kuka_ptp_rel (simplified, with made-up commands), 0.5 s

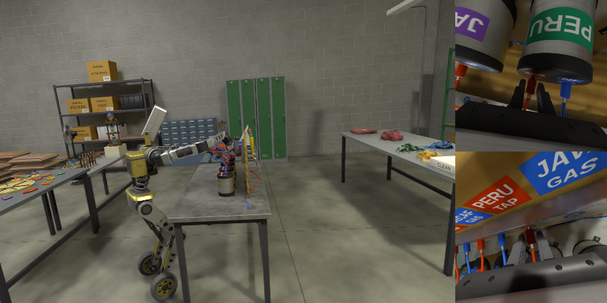R joints 106 37 -99 69 -101 67 -105, 667 -268 1031, 58 -6 -81, -54 -77 -34, 23. L joints 78 10 -80 49 -83 32 -25, 690 -51 929, 54 -67 -51, 78 62 1, 23. Torso joints 351. Base. Camera -506 -1973 1500, 52 83 -21, 83 -55 -7

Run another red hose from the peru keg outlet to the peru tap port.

R: PTP_REL {A1 0.64, A2 1.86, A3 -0.26, A4 6.82, A5 -1.13, A6 1.13, A7 4.63}
L: PTP_REL {A1 2.50, A2 -0.29, A3 0.39, A4 0.05, A5 0.01, A6 1.47, A7 1.43}
